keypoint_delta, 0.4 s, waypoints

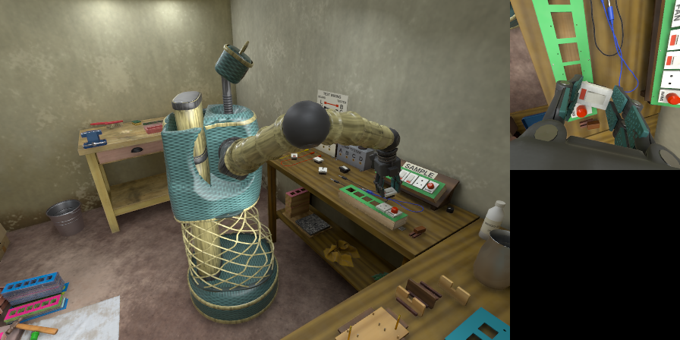R 522 581 961, 24 97 11, 96 -25 9, 51. Base. Camera 1444, -2 44 90, 100 4 0

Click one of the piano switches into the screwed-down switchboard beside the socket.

R493505529461490456426525498 B500500500
